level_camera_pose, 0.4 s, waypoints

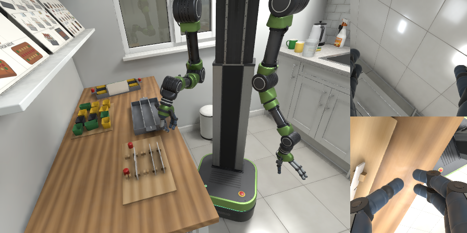R -87 584 830, 5 99 10, 69 -11 71, 12, tips 0 -15 145, 12 14 147, -12 14 146. L 583 943 780, 29 87 -41, -50 50 71, 126, tips 0 75 145, 12 -74 147, -12 -74 147. Base. Camera 1539, -5 53 85, 100 10 0
R478646458505599510569489571012t500500500i500500500m500500500 L646736445529587459450550571126t500500500i500500500m500500500 B500500500

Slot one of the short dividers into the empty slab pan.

R478646458505599510569490571013 B496512587
